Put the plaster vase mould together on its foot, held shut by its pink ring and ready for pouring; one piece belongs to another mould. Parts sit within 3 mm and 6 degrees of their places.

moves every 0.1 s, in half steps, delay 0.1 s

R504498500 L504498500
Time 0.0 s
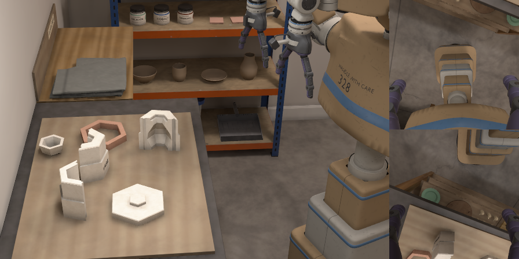C533 R549706681500600500546500411126t500426646i500574647e571637732 L571693613500600500454500589126t500575646i500426647e636635599

B500500503
B502498510
R503496498 B503496520
B505495531
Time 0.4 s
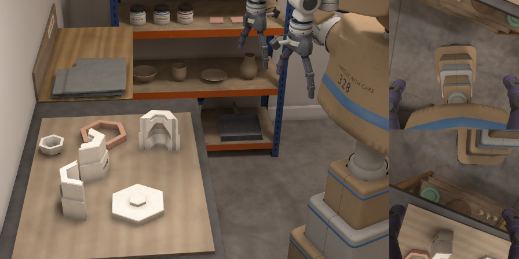C533 R549706679500600500548500412126t500426646i500574647e569637731 L572693611500600500453500588126t500575646i500426647e636635599

B507494541
B509492550
B510490558
B511489565
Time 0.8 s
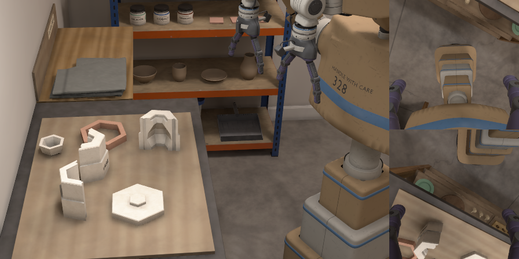C533 R542706667500600500558500419126t500426646i500574647e558637723 L573693603501600500442500581126t500575646i500426647e638635599

B512489573
B513488579
B514487582
B514487584
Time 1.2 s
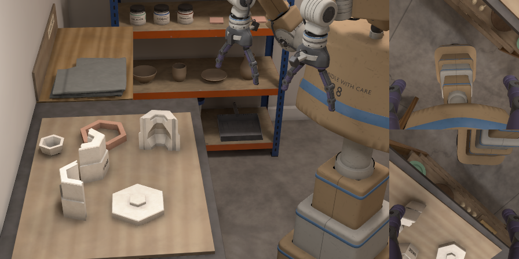C533 R534706647500600500574500433126t500426646i500574647e539637705 L579693591500600500426500567126t500575646i500426647e643635600

L503498501 B514487584
B514487583
B514487582
B513488577
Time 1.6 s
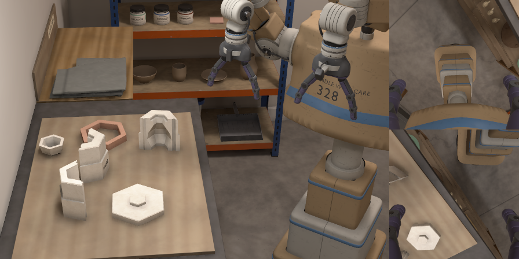C533 R531706621500600500588500453126t500426646i500574647e522637679 L588693577500600500412500548126t500575646i500426647e648635602

B513488573
B512489569
B510491561
B509492553
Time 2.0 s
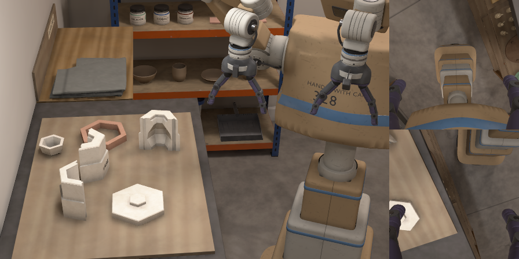C533 R534706600500600500596500472126t500426646i500574647e512637653 L598693568500600500404500529126t500575646i500426647e652635605

B507493543
B505494533
B504496524
B502498514
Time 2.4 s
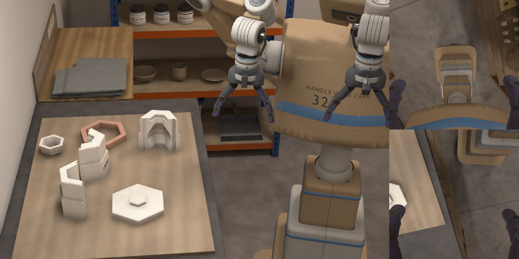C533 R537706588500600500599500483126t500426646i500574647e509637637 L605693564500600500401500517126t500575646i500426647e654635607

R503498501
hold
hold
hold
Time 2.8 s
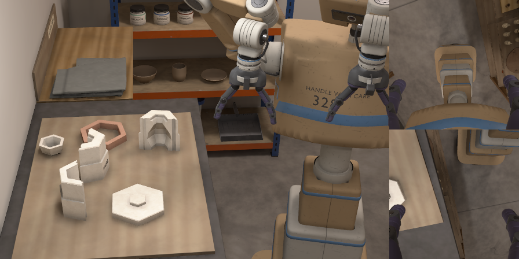C533 R538706586500600500599500485126t500426646i500574647e509637634 L606693564500600500401500516126t500575646i500426647e654635608

hold
R484504508t500512500i500488500e493502511
R460510516e485502528
R435518524t500511500i500489500e477502545
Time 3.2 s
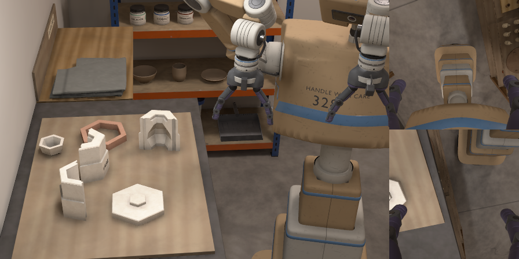C533 R535707587500600500599500485119t500432647i500568647e509637635 L606693564500600500401500516126t500575646i500426647e654635608

R419524529t500507499i500490499e476504553
R407528532t500506500i500489500e470512550
R401528534t500506500i500489500e472516546
R398530533t500506500i500489500e480512543
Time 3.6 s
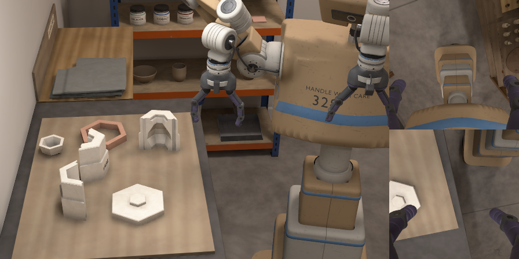C533 R517713593501600500599499485095t500442646i500554647e503639645 L606693564500600500401500516126t500575646i500426647e654635608

R399530535t500507500i500489500e483512537
R397528536t500507500i500489500e480516529
R397528536t500508500i500488500e488512522
R395530535t500508500i500495500e488512515
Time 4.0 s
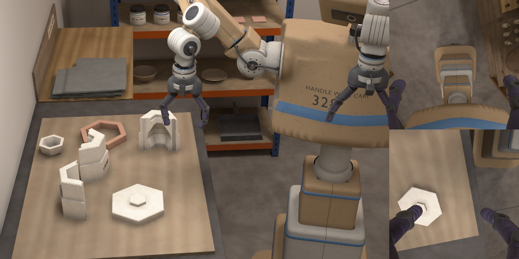C533 R495719599502600500599499485075t500450646i500542647e498643654 L606693564500600500401500516126t500575646i500426647e654635608

R395528533t500508500i500495500
R396530534t500508500
R392530535t500504500
R393530536t500505500
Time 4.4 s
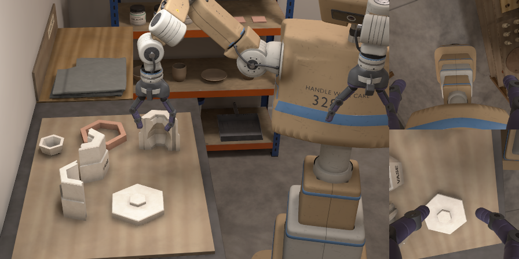C533 R473726606502600500599498485060t500460646i500536647e494646657 L606693564500600500401500516126t500575646i500426647e654635608

R393528536t500502499i500497499
R396528534t500508499i500488498
R398528533t500503499i500495499
R403526533t500501500i500502500
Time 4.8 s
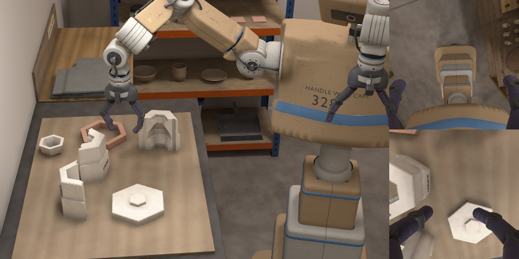C533 R451733613502600500599498485048t500465646i500530646e490651654 L606693564500600500401500516126t500575646i500426647e655635608

R410524530
R429518523
R450510517
R475502509
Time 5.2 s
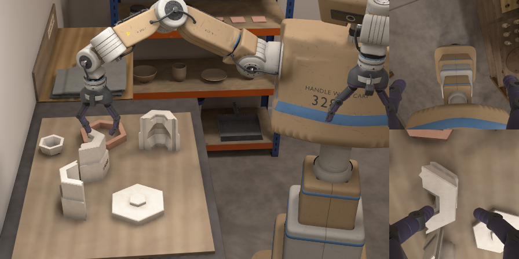C533 R434739618501600500599499485052t500465646i500534646e486659645 L606693564500600500401500516126t500575646i500426647e655635608

R493498504
hold
hold
hold
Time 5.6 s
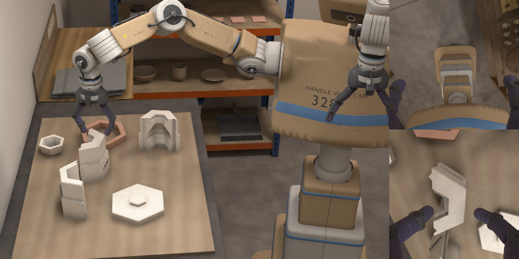C533 R432739619500600500599500485053t500465646i500535646e485660643 L606693564500600500401500516126t500575646i500426647e655635608

hold
R504496502
R507494503
hold
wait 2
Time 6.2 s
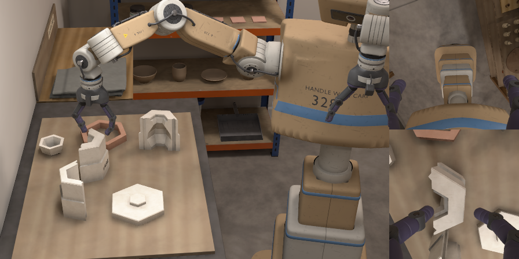C533 R432739619500600500599500485053t500465646i500535646e485660644 L606693564500600500401500516126t500575646i500426647e655635608

R503512501
R502526499
R503542498500498500500
R502546499
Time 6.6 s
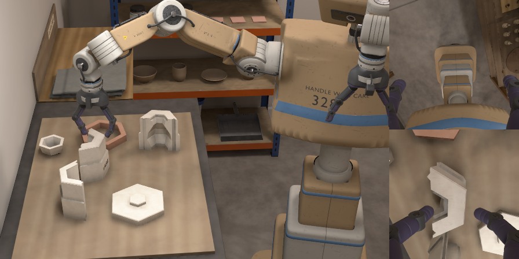C533 R432742618500600500599500485053t500465646i500535646e484661644 L606693564500600500401500516126t500575646i500426647e655635608

R503544501
R504530502
R504514502
R504502502
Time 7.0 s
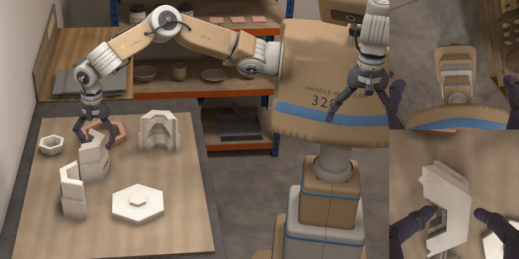C533 R432751618500600500599500485053t500465646i500535646e482666644 L606693564500600500401500516126t500575646i500426647e655635608

hold
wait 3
R505496504
hold
hold
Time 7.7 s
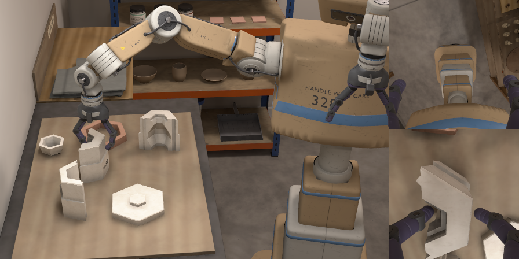C533 R432752618500600500599500486053t500465646i500535646e482666645 L606693564500600500401500516126t500575646i500426647e655635608

hold
Rt500511500i500489500
hold
Rt500511500i500489500
Rt500502500i500497500
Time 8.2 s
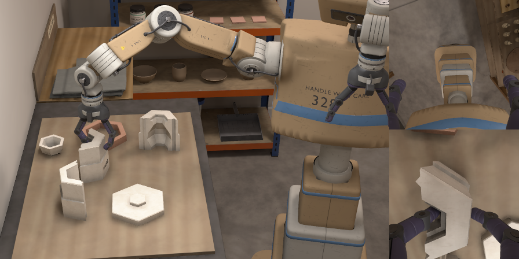C533 R432752618500600500599500486036t500473646i500526646e482666645 L606693564500600500401500516126t500575646i500426647e655635608

Rt500510497i500486496
Rt500520492i500472488
Rt500527488i500464482
hold
Rt500528488i500463482
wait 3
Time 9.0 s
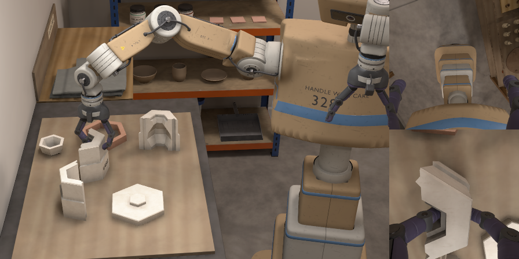C533 R432752618500600500599500486030t500476645i500523645e482666645 L606693564500600500401500516126t500575646i500426647e655635608

R504474502
R509452499500502500500
R523436488499508503500
R542432476500514500500
R547446473500516500500
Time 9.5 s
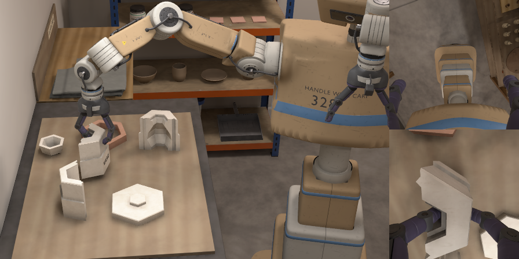C533 R433745617500600500599500483030t500476645i500523646e484662645 L606693564500600500401500516126t500575646i500426647e655635608

R545466474500516500500
R538482478500514500500
R537486477500514500500
R548484463500518500500
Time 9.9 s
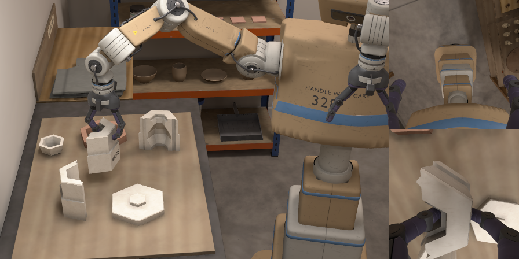C533 R442738611500600500596500472030t500476645i500523646e486657646 L606693564500600500401500516126t500575646i500426647e655635608

R560484448499524498500
R568488431499530498500
R571496418500532500500
R567500411500534500500
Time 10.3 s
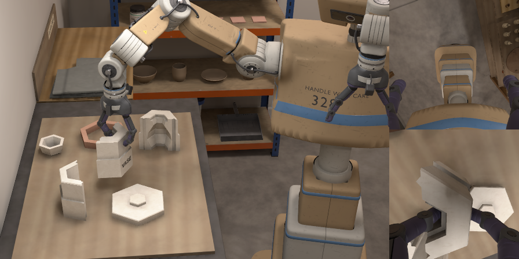C533 R452737601500600500590500457030t500476645i500523646e488655643 L606693564500600500401500516126t500575646i500426647e655635608

R565502407499534498500
R563504409499534498500
R563504409497534499500
R559504413497532499500
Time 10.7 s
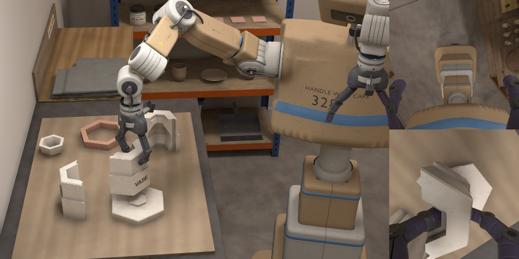C533 R465739582500600501578501437030t500476645i500523646e491656630 L606693564500600500401500516126t500575646i500426647e655635608

R554502421497530499500
R541500441500524500500
R530498458498516501500
R516496480497508499500
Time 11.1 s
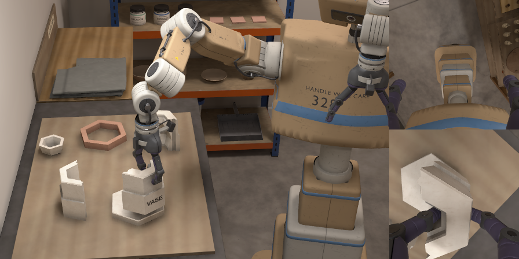C533 R476741565500600501563501422030t500476645i500523646e498659616 L606693564500600500401500516126t500575646i500426647e655634608

hold
R502492503
hold
R502494503501500502500t500526489i500462480
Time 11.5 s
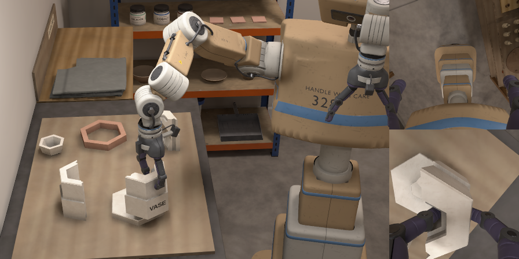C533 R478741562501600500560500420030t500476645i500523646e499659614 L606693564500600500401500516126t500575646i500426647e655634608

R495502515
R486508527
R480514536499500503500
R480514536
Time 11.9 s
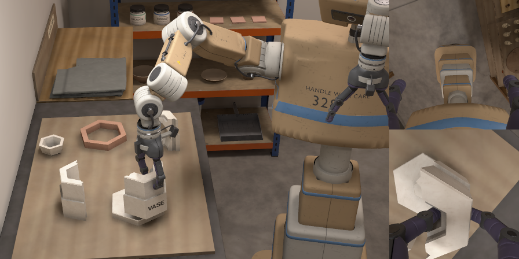C533 R476743564500600501560500420030t500476645i500523646e497660616 L606693564500600500401500516126t500575646i500426647e655635608

R485506528501500502500
R489500521
R495498515
R496498512
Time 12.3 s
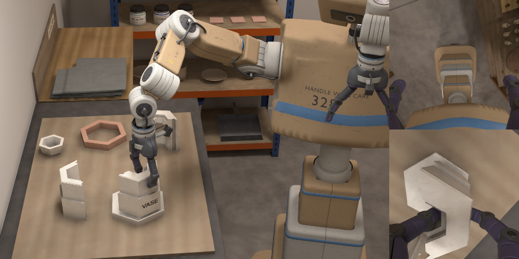C533 R472746570499600501560501420030t500476645i500523646e493661620 L606693564500600500401500516126t500575646i500426647e655634608

R498498508
R500500507
hold
hold
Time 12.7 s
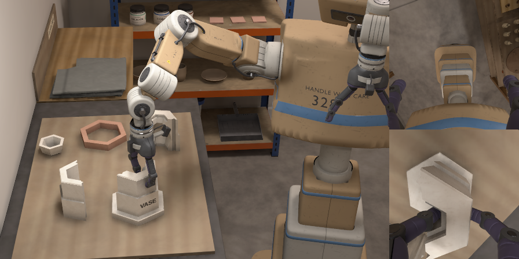C533 R471747571499600501560501420030t500476645i500523646e492661622 L606693564500600500401500516126t500575646i500426647e655634608

hold
R504498502t500514496i500479493
R504496502t500501500i500499500
Rt500498500i500502500
R504494502t500497499i500504500
Rt500491500i500510500
R504490502t500490500i500511500
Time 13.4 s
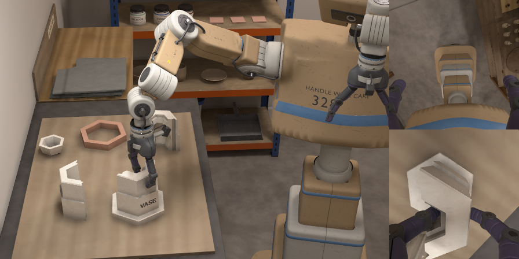C533 R471747571499600501560501420036t500473645i500525646e492661621 L606693564500600500401500516126t500575646i500426647e655635608

R504474502t500493501i500508501
R502454503
R502438503
R503432505500502500500
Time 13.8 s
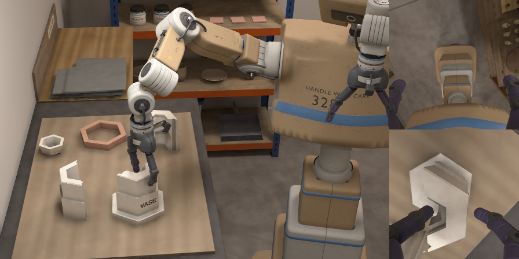C533 R471742571499600501560501420054t500464646i500535647e494659622 L606693564500600500401500516126t500575646i500426647e655635608

R506442520500508500500
R507460538500512500500
R506476562500516500500e487480555
R508490580500518500500e482482573
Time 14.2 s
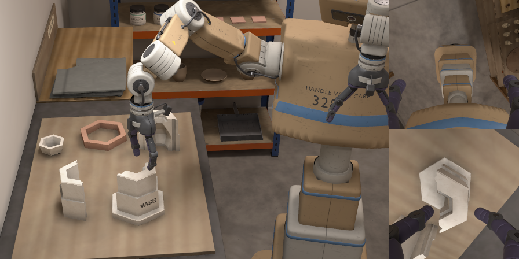C533 R471731575499600500556501417054t500464646i500535647e496653626 L606693564500600500401500516126t500575646i500426647e654635608

R509496598500522500500e484482591
R511496609502524499500e491480598
R513496615502526499500e497484601
R514496616502526499500e505488603
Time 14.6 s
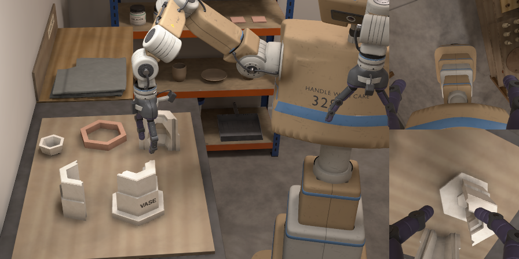C533 R472730594499600500543500410054t500464646i500535647e492649645 L606693564500600500401500516126t500575646i500426647e654635608

R512498617502526499500e510496602
R511498616503524501500e522492595
R508506615503526501500e526498595
R509512612502526499500e526508590
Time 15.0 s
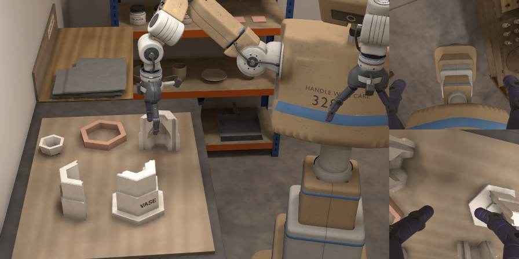C533 R474730617499600500526500403054t500464646i500535647e494648668 L606693564500600501401500516126t500575646i500426647e654635608

R509518612502526499500e527516589
R509522612503526501500e534518585
R510524607503524501500e538518575
R510520595500522500500e533524567
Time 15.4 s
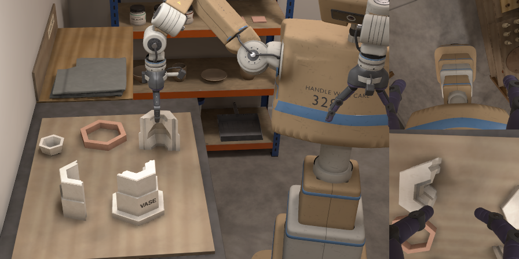C533 R476735640499600500508500400054t500464646i500535647e501651688 L606693564500600500401500516126t500575646i500426647e654635608

R509514575500518500500e525522551
R505510553503512501500
R504504528503506501500
hold
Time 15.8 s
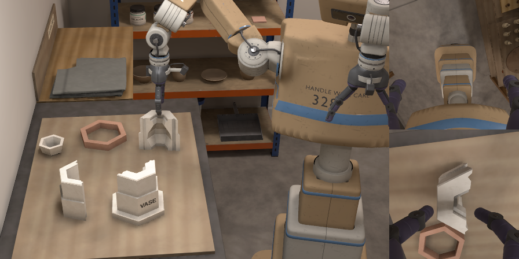C533 R477739656500600500495500400054t500464646i500535647e507655700 L606693564500600500401500516126t500575646i500426647e654635607

hold
hold
R502496503
hold
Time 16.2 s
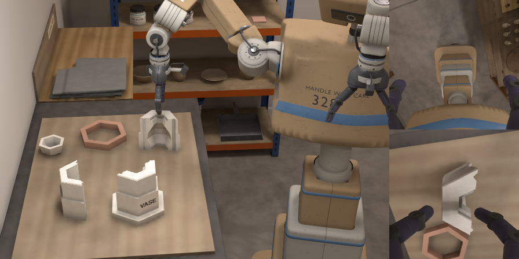C533 R477739657499600500494500400054t500464646i500535647e508655700 L606693564500600500401500516126t500575646i500426647e654635607

R502504503
R501520502
R501534502
R502546503
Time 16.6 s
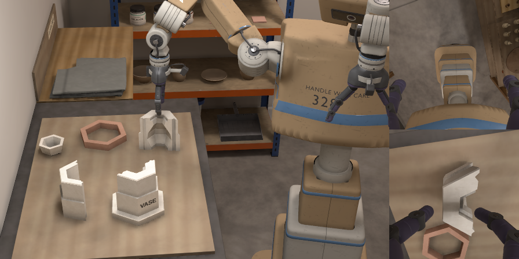C533 R477741657499600500494500400054t500464646i500535647e507656700 L606693564500600500401500516126t500575646i500426647e654635607

R502548503
R502538503
R503524501
hold
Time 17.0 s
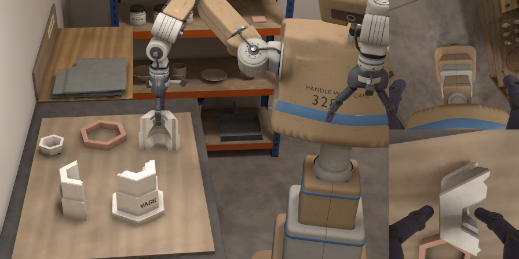C533 R476750658500600500494500400054t500464646i500535647e503661700 L606693564500600500401500516126t500575646i500426647e654635607

hold
hold
hold
hold
R499498503
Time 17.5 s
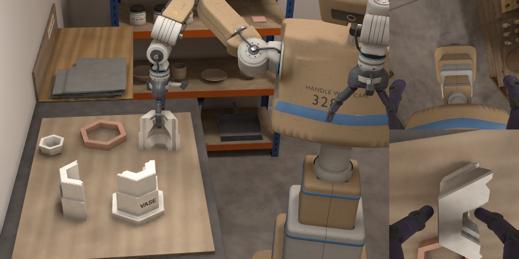C533 R477752658499600500494500400054t500464646i500535647e503662700 L606693564500600500401500516126t500575646i500426647e654635607

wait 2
R503496501
hold
Rt500506500i500494500
Rt500512500i500488500
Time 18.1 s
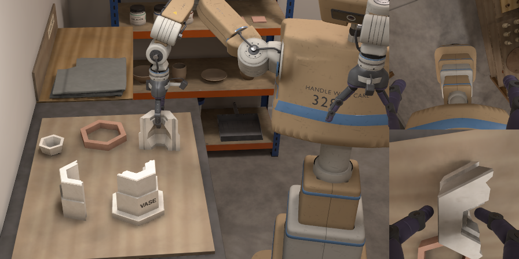C533 R476752658499600500494500400054t500464646i500535647e502662700 L606693564500600500401500516126t500575646i500426647e654635607

Rt500512500i500488500
hold
Rt500507498i500489497
Rt500516494i500474490
Rt500526488i500461480
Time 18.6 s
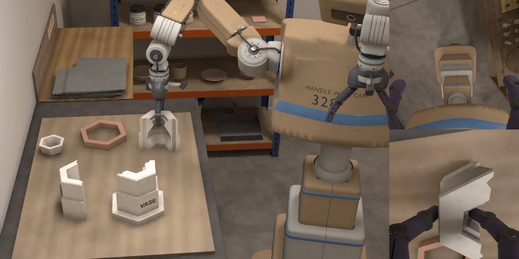C533 R476752658499600500494500400034t500475646i500526647e502662700 L606693564500600500401500516126t500575646i500426647e654635607

Rt500526488i500460479
Rt500527488i500459479
hold
hold
hold
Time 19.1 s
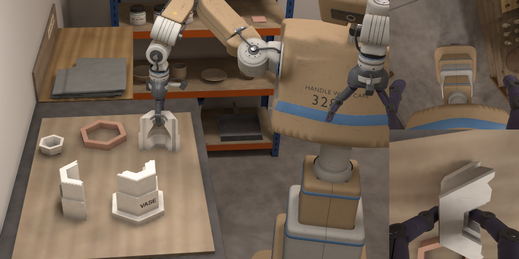C533 R476752658499600501494501400030t500478645i500524646e502662700 L606693564500600500401500516126t500575646i500426647e654635607

hold
hold
R504494502
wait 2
R503494501
R503490501
R503472501
R500452496
R493446474499492498500
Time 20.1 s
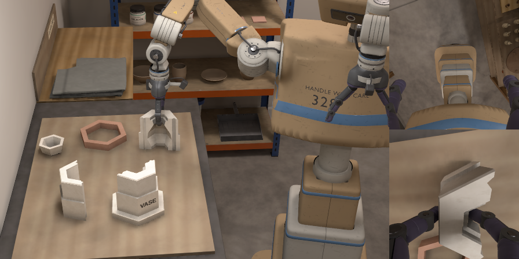C533 R476750657499600501494500400030t500477645i500524646e503661700 L606693564500600500401500516126t500575646i500426647e654635607

R483446447499482498500
R476462428500476500500
R470478418498474501500e457488428
R466490408498470501500e456488414
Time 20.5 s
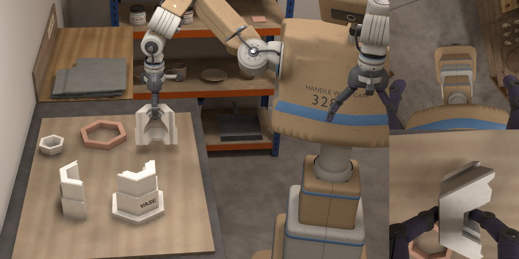C533 R473741648500600501504501400030t500477645i500524646e499656692 L606693564500600500401500516126t500575646i500426647e654635607

R464492402498468501500e456492403
R464494397498466501500e458500399
R464494397498466501500e466504396
R463494396498466501500e478502389
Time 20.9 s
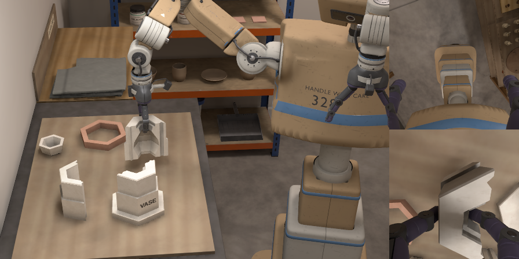C533 R465741628500600501527501404030t500477645i500524646e490655673 L606693564500600500401500516126t500575646i500426647e655635608

R464494397497468502500e491498388
R464492402497468502500e496504389
R469490413498470504500
R475492430499476503500
